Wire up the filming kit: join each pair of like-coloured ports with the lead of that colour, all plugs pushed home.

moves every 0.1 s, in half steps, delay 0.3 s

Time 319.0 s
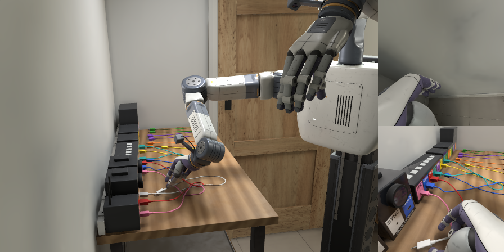C517 R477629504441580491485500599020t515523625i515571626m507543574r490540566l479539560e503558555 L548531388500600500577500563096t515512623i521394624m504394625r487393622l472396602e636526384

R494502499500488500500
R487502499500474500500
R481502500500464500500
R483502501500460500500
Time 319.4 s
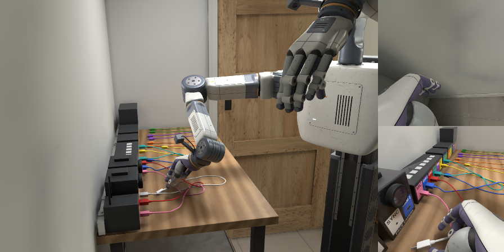C517 R477629504441580491485500599020t515523625i515571626m507543574r490540566l479539560e503558555 L548531388500600500577500563096t515512623i521394624m504394625r487393622l472396602e636526384

R486504501500460500500
R487506499500460500500
R488512500500460500500
R490516501500460500500
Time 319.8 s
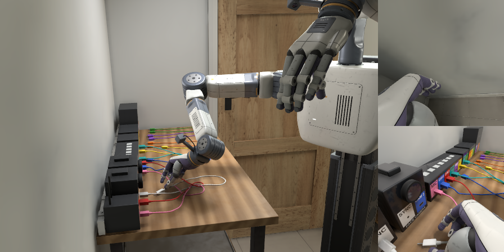C517 R474629503445580476461500592019t515523625i515571626m507543574r490540566l479539560e503556561 L547531388500600500577500563096t515512623i521394624m504394625r487393622l472396602e636526384

R493512503500472500500
R499506502
R500502500499496502500
hold
